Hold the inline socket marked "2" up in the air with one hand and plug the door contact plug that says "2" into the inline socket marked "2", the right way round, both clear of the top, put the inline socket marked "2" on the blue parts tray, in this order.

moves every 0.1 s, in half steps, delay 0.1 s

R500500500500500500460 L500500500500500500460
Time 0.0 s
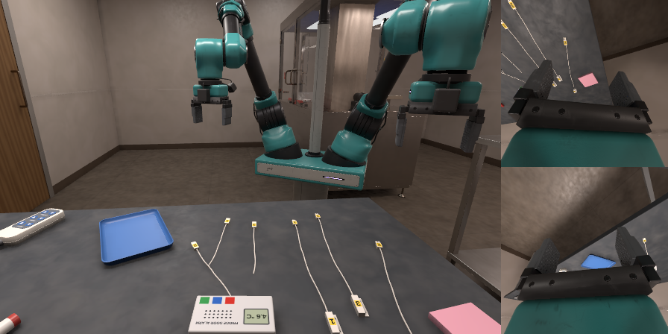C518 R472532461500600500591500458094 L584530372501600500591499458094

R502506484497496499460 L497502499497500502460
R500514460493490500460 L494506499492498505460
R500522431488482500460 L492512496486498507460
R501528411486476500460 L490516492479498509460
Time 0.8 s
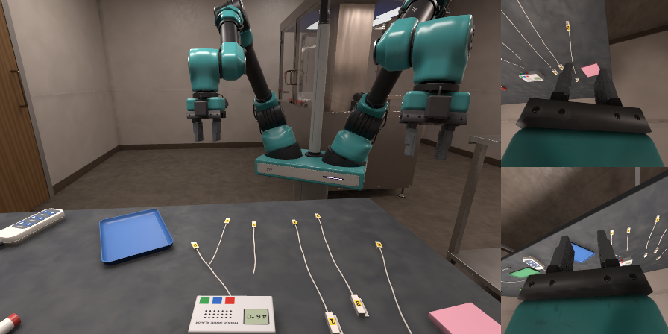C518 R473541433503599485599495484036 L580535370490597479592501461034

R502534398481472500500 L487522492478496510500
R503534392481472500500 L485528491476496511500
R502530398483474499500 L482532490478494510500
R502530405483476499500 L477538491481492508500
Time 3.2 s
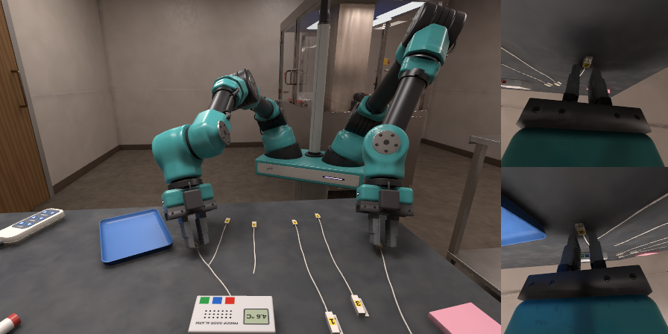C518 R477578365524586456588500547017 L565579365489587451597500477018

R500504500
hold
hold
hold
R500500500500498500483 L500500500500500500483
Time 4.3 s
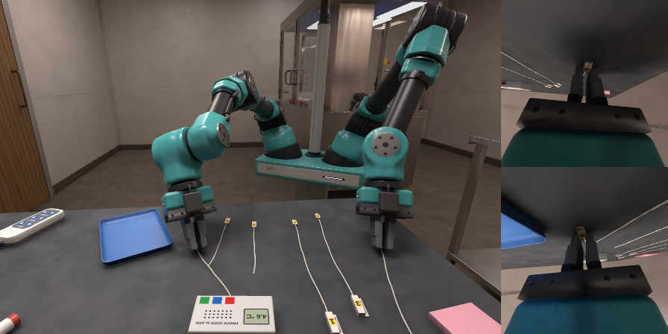C518 R477578365524586456588500548009 L565580365489587452597500477009

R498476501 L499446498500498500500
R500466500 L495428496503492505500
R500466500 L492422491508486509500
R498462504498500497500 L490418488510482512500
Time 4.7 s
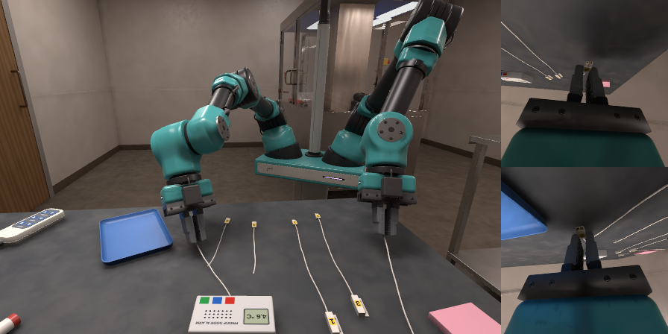C518 R477573365524586456588500548009 L565568364488587453598503481010

R497464507497498492500 L487424487512478514500
R494460509496498491500 L484420487513476516500
R492460510495496489500 L482414483515474516500
R492456513494496487500 L481408482517472518500
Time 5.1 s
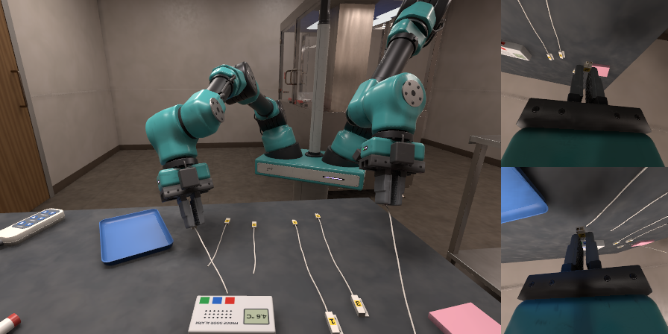C518 R476564366529584454587496549009 L562550361485590458599515499009

R490456514494496487500 L481406482515472519500
R488456515493494486500 L482404483515472519500
R489456517493494486500 L481404482518472520500
R491458515493496486500 L482406480518472520500
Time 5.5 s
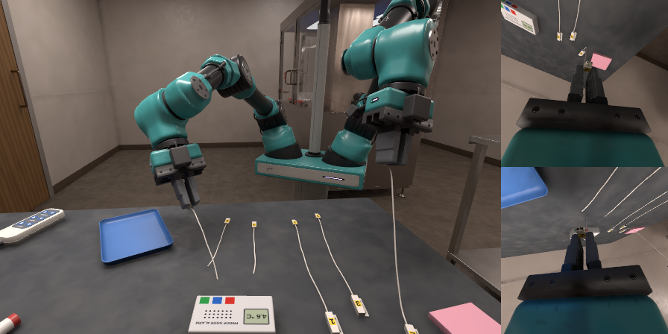C518 R474556369538579452585491552009 L558532358481592465595527519009

R491456515493496486500 L482406480515472519500
R488456515492494484500 L479408483515472519500
R488454515492494484500 L471426493520476520500
R491458515493496486500 L464450504525482520500
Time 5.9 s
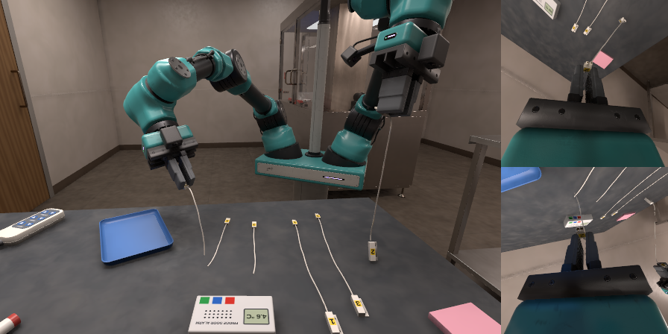C518 R471545373549570448581484556009 L553509354474593473581537545009

R489458517493496486500 L457470514528486517500
R488456515493494486500 L450486523531488518500
R490458514493494486500 L447498528531492518500
R493456514493494486500 L444502532534492519500
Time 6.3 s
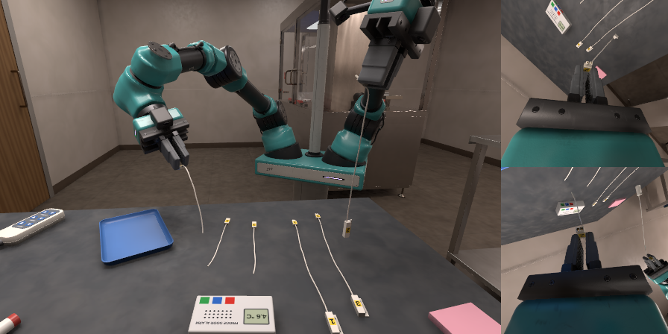C518 R469537376557562447578479559009 L545503357465593487572536560009

R493456514493494486500 L443506533534494519500
R494456513493496486500 L444506535534494519500
R496456512492496484500 L445504533534494519500
R499456513492494484500 L446504531534494519500
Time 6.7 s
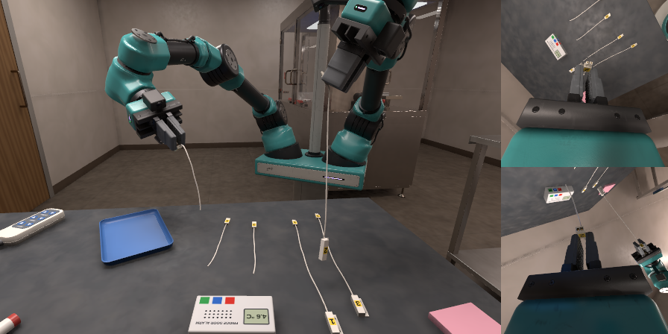C518 R468526379566551446572474564009 L531504365451586510563527573009

R500456512493494486500 L446506531533492517500
R501456509493496486500 L444504532533492517500
R503456508493496486500 L444504532534494519500
R505456508493494486500 L446502531532494520500
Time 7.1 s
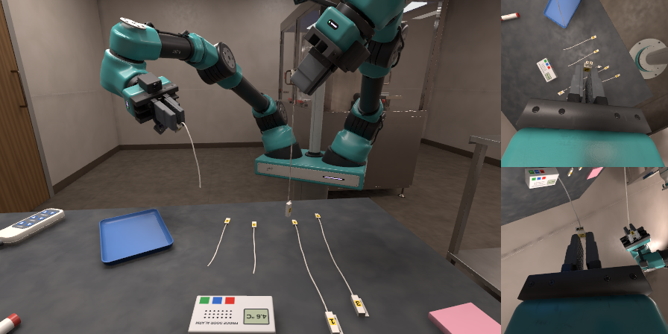C518 R468516381574540446567470568009 L518505372439575528556515582009

R505456508493494486500 L446502531532492520500
R504458509493496486500 L446502531534494519500
R505456508492496484500 L446500531534494519500
R505456508492494484500 L447502528533492517500
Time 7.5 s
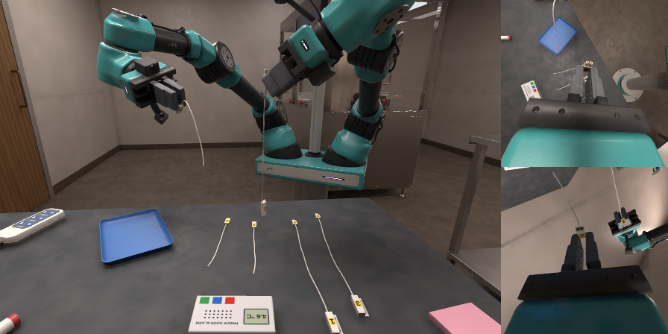C518 R469506383579529446561467572009 L506505379429557541550501586009

R504456509493494486500 L445500529533492517500
R504456509493496486500 L447500528532494520500
R505456508493496486500 L447500528532492520500
R505458508493496486500 L447502528533492517500
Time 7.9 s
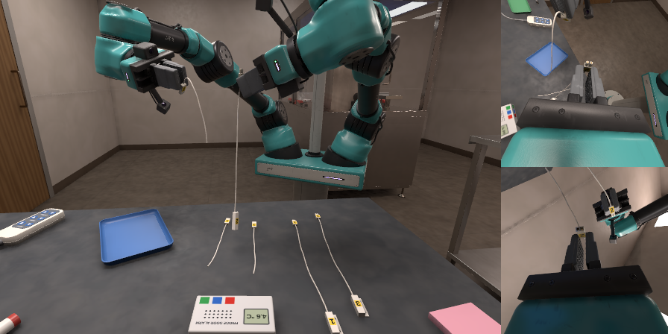C518 R470497385584517448554464576009 L494505386420535548546486587009

R504456509493494486500 L446500531534494519500
R505456508493494486500 L445500529534494519500
R513464506493496486500 L445498526531492518500
R517472503494496487500 L447496525528492517500
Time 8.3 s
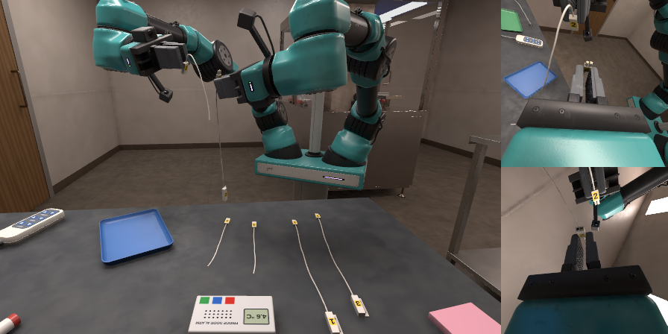C518 R472487387587505451547463580009 L482505393414512550545470584009

R517488501497498492500 L455492520519496511500
R515502497 L464490511511498505500
L480492506
hold
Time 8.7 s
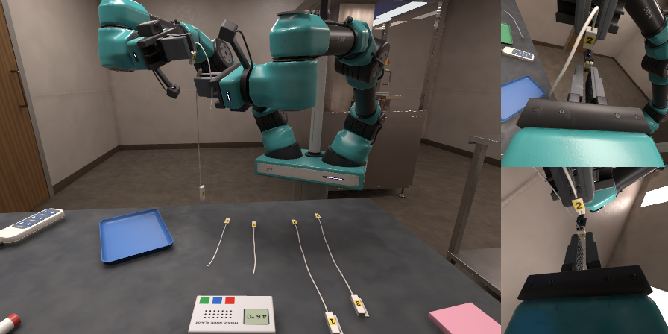C518 R475485387588500452545462581009 L473503396412500548544463581009

hold
R502500499
hold
hold
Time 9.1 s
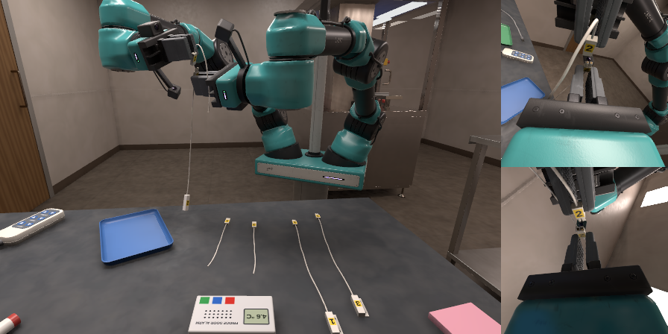C518 R475485387588500452545462581009 L473503396412500548544463581009

hold
hold
hold
hold
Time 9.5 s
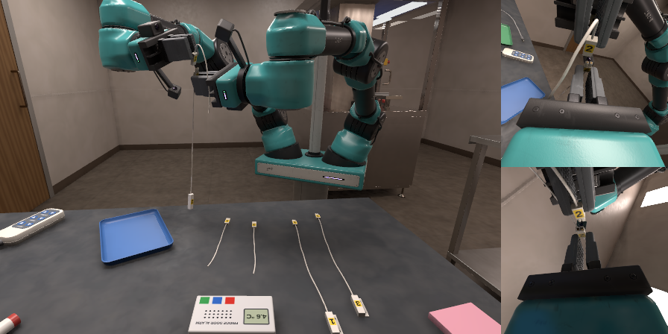C518 R476485387588500452545462581009 L473503396412500548544463581009

hold
hold
hold
hold
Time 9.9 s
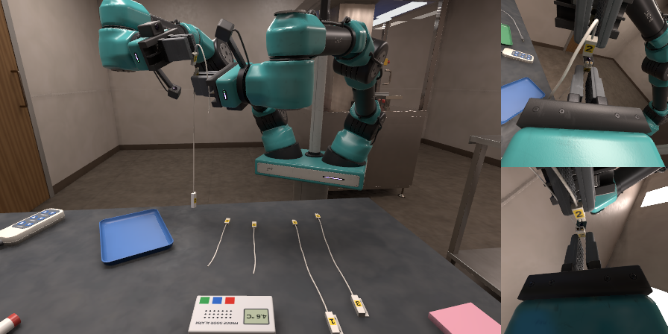C518 R476485387588500452545462581009 L473503396412500548544463582009

hold
hold
hold
hold
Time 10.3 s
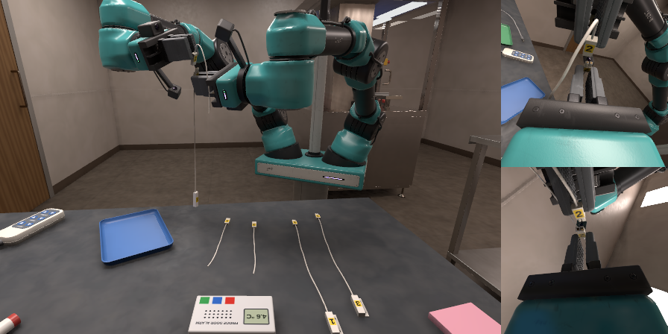C518 R476485387588500452545462581009 L473503396412500548544463582009

hold
hold
hold
hold
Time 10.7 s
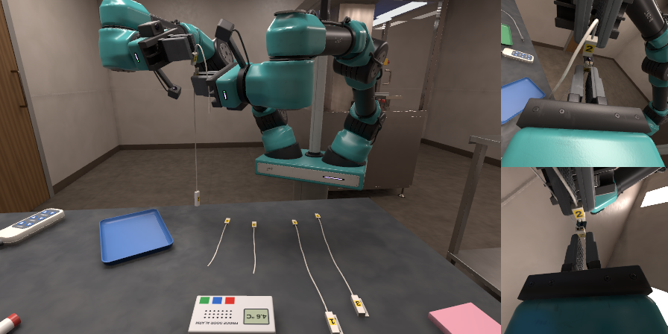C518 R476485387588500452545462581009 L473503396412500548544463582009

hold
hold
hold
hold
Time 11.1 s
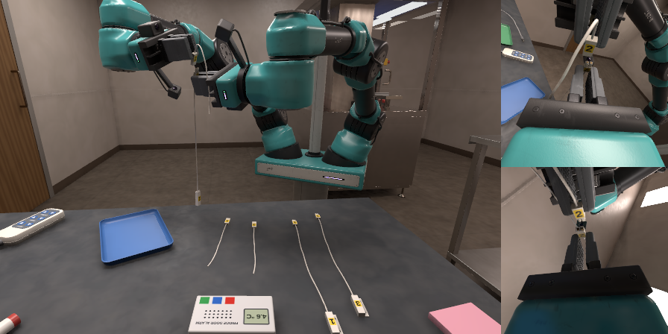C518 R476485387588500452545462581009 L473503396412500548544463582009

hold
hold
hold
hold
hold
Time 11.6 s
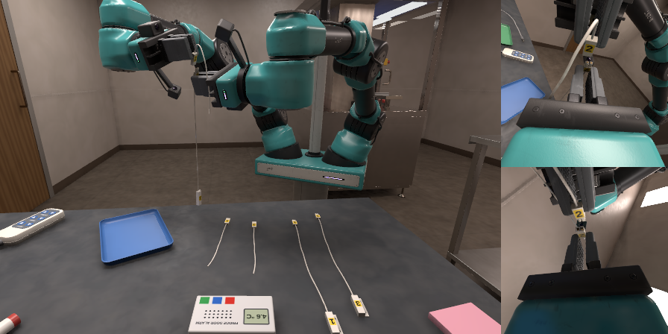C518 R476485387588500452545462581009 L473503396412500548544463582009

hold
L493496497503502501500
L488494496
L491496497
hold
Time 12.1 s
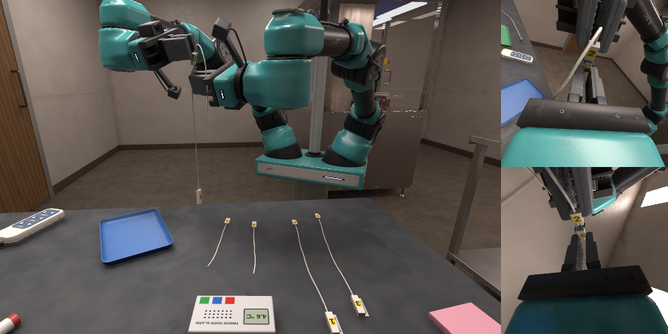C518 R476485387588500452545462581009 L472502396413499549545462581009

L501498497
hold
hold
L500498500
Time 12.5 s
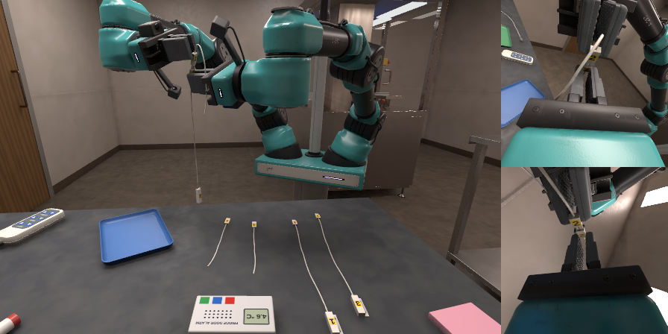C518 R476485387588500452545462581009 L471502396413499549545462581009

hold
hold
hold
hold
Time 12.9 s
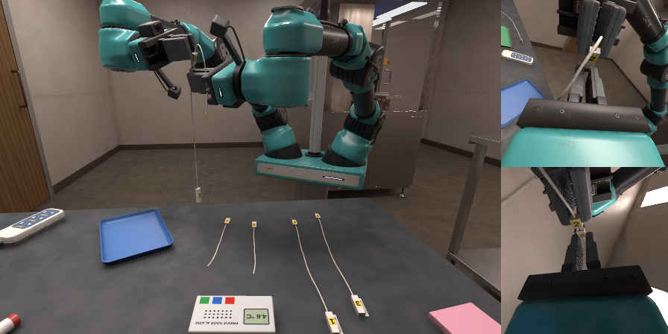C518 R476485387588500452545462581009 L471502395413499549545462581009

L502502499
L502500499499502498500
L502498496
L501496497500500500500
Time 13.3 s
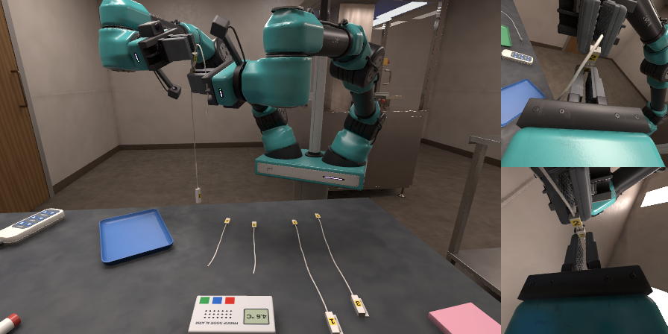C518 R476485387588500452545462581009 L472502395413500549546462580009

L502494496
L504492495
L504492495
hold
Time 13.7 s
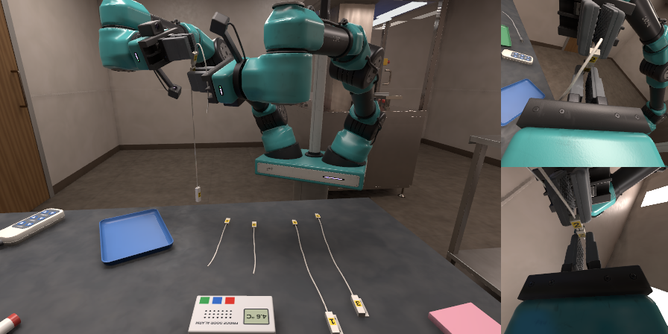C518 R476485387588499452545463581009 L472501395413500549545462580009

L501496497
hold
hold
L504492495
L504490492
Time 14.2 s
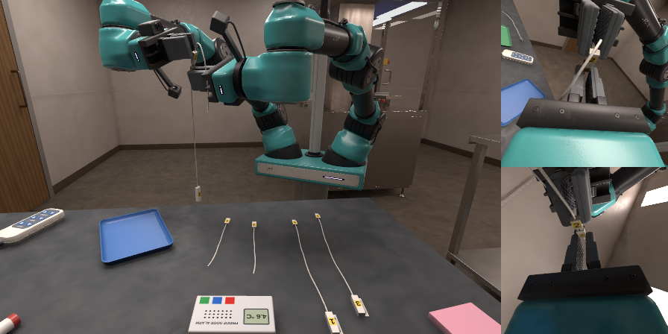C518 R476485387587499452545463581009 L472501395413500549546462580009

L504486492
R498506504 L506486491
R498506504501498502500 L506486491
L504488492
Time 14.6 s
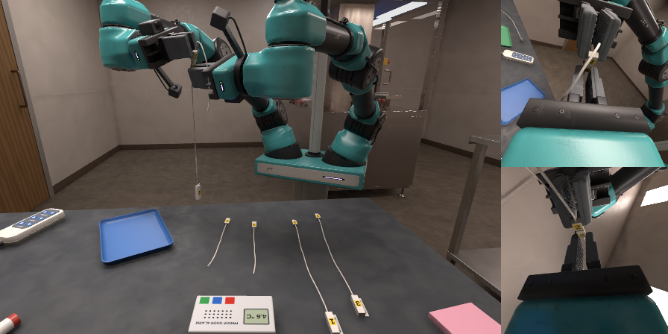C518 R476484387587499451545463581009 L473499394413501550546462580009

L503490493
hold
L502496496
L500502500
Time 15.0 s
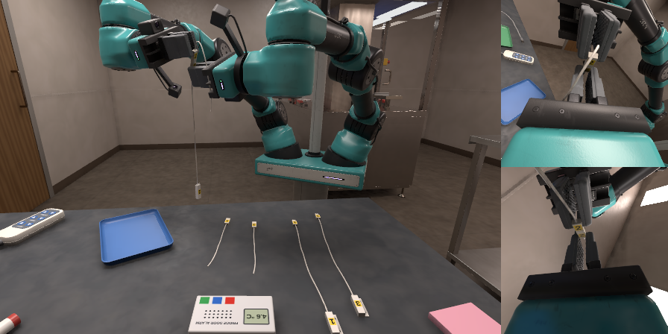C518 R476484387587499452545463582009 L472499394413501550546462580009

R498508504 L498508504
L496510505
L498506504
L499504503
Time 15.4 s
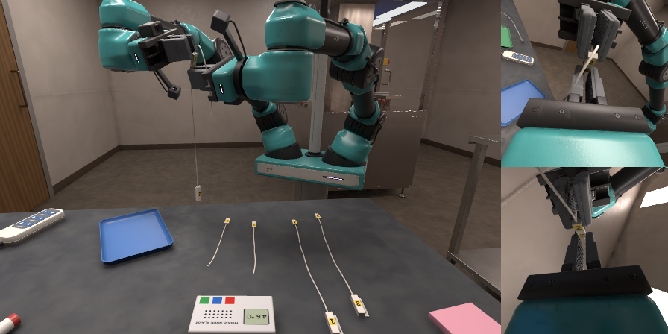C518 R475485387588500452544463581009 L472500394413499549545462581009

hold
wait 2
L500500500500500500517
L502498499
hold
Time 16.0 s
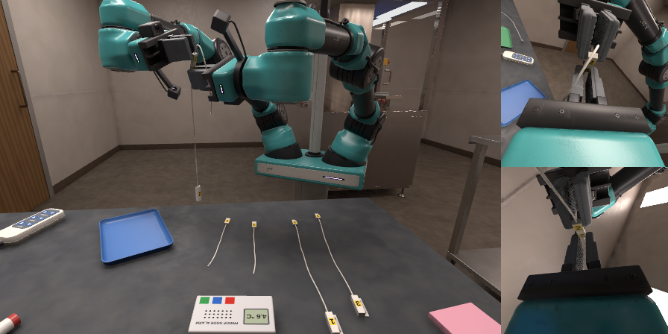C518 R475485387588500452544463581009 L472500394413499549545462581013

hold
hold
hold
hold
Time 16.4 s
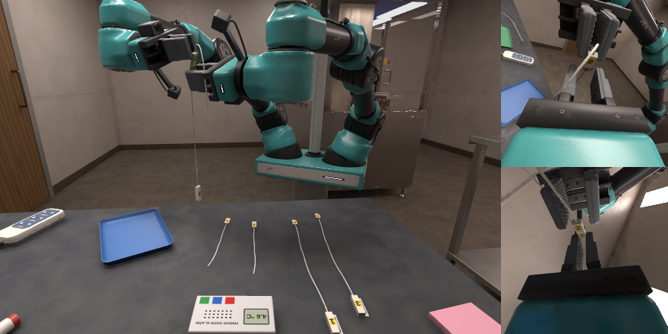C518 R475485387588500452544463582009 L472500394413499549545462581026

R500502500 L502500499
R498510497505506504500 L516502492
R494522494512512507500 L534504482
R490532492518518512500 L554498476
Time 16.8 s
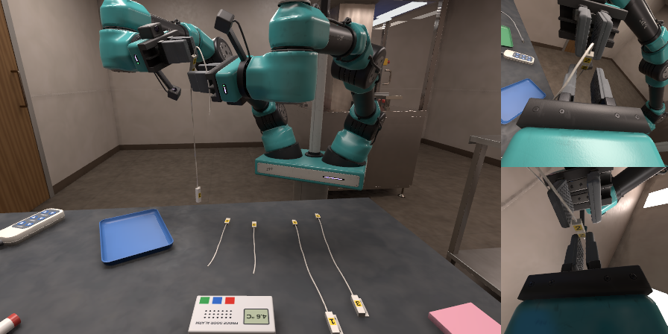C518 R475487386586504448549461578009 L476500392413499549545462581026

R485546488522522515500 L567488478
R480556487523524516500 L574474485
R471564485523524516500 L570466494
R460564483524526518500 L568460498
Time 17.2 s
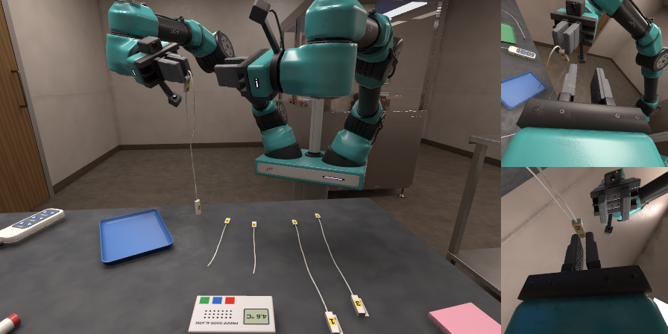C518 R470500384574523437566456561009 L491495389413499549545462581026

R452558481524526518500 L560462501
R447556482523526516500 L549468501
R445554481524524515500 L530480502
R445556481524524515500 L513490501
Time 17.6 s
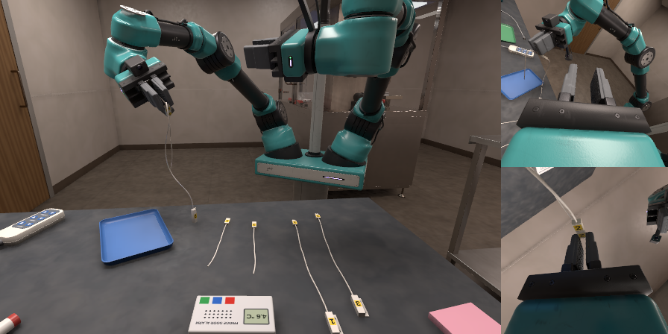C518 R459512380558543430580456539009 L502489389413499549545462581026

R447558482523524516500 L504496499
R450560485524526518500
R450564485524526518500
R455564486523524516500
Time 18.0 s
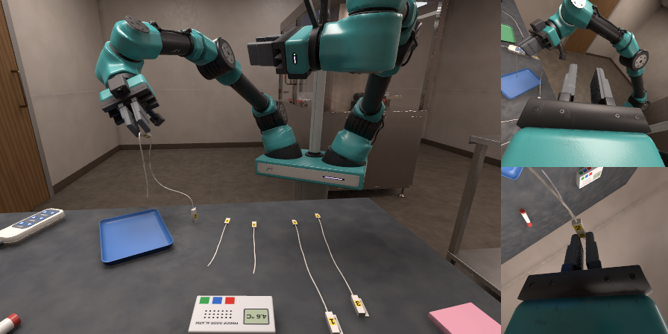C518 R448525376538561431591461516009 L502488389413499549545462581026

R455570486523524516500 L500500500
R461570488523526516500
R463574488524526518500
R472574490524524518500
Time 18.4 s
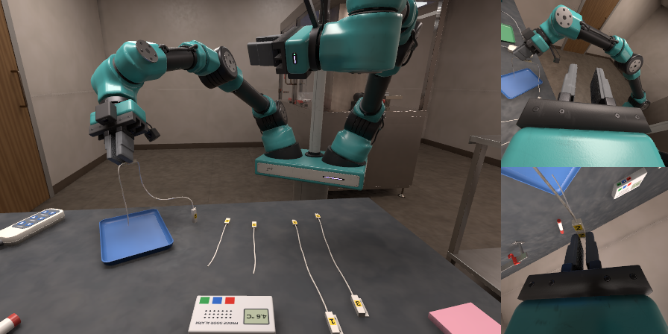C518 R439540374518576437596472493009 L502488389413499549545462581026

R479576490524526515500
R490576488523526516500
R500576488523524516500
R508576490523524516500
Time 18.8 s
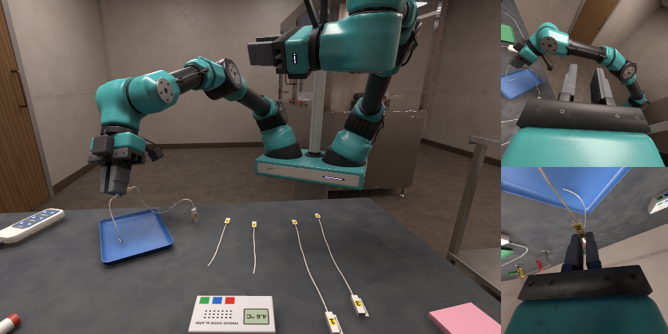C518 R436557371498587450595486472009 L502488389413499549545462581026

R512574492522522515500
R516572492518518512500
R516564492510512508500
R513548494505506504500
